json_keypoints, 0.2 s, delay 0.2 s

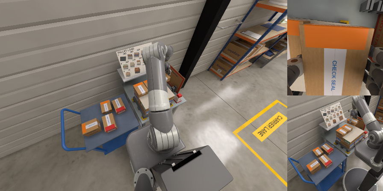R 618 -374 344, 0 0 -100, 11 -99 0, 109, tips 0 -68 177, 30 64 178, 0 64 178, -30 64 178. Base. Camera 5 126 1079, 51 -23 -82, -42 -91 0
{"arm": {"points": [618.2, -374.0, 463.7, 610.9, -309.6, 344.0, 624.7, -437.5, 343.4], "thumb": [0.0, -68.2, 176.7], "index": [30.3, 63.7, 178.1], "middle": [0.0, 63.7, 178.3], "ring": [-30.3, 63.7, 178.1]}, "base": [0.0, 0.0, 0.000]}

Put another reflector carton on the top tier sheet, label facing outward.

{"arm": {"points": [615.7, -387.1, 410.1, 612.8, -330.2, 290.2, 619.7, -443.7, 290.1], "thumb": [0.0, -45.3, 177.1], "index": [30.3, 48.6, 178.3], "middle": [0.0, 50.6, 178.4], "ring": [-30.3, 49.6, 178.3]}}
